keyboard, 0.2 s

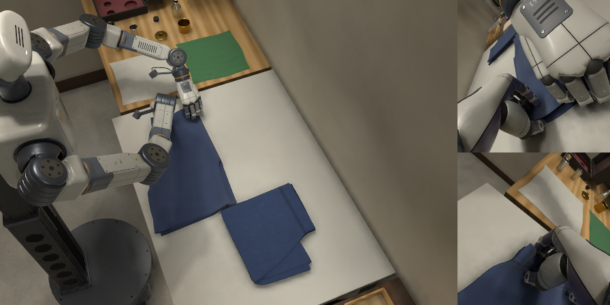R -287 1542 1174, 3 100 -8, -38 9 92, 22, tips 15 26 125, 21 63 126, 4 62 126, -13 60 122, -28 63 109. L -183 1541 1218, 5 99 -11, -38 12 92, 23, tips 15 -24 125, 21 -60 126, 4 -64 126, -12 -61 122, -28 -61 109. Base. Camera 1559, -1 83 56, 100 1 0

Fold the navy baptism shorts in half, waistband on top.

R> s2 k1 x21 thumb 0 4 -1 index 0 -5 -1 middle 0 -4 -1 ring 0 -2 1 little 0 -3 0 L> d1 s2 x13 thumb 0 -3 0 index 0 4 0 middle 0 4 0 ring 0 3 -1 little 1 3 0
